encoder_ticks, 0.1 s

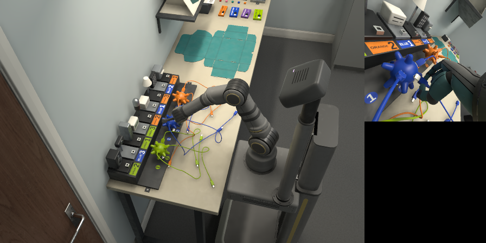R joints 16 24 13 112 -63 49 119, 480 -141 90, 5 -4 -100, 21 -98 5, 6, tips 14 26 91, 15 50 92, 6 38 54. Torso joints 574. Base. Camera 52 958 1491, 23 -60 -77, -96 -28 -7
2235,2324,2194,3320,1334,2603,3401,6,14,26,91,15,50,92,6,38,54,574,0,0,2048

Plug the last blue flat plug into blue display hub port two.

2224,2392,2205,3206,1416,2746,3315,0,15,30,89,16,45,90,6,38,54,574,0,0,2048
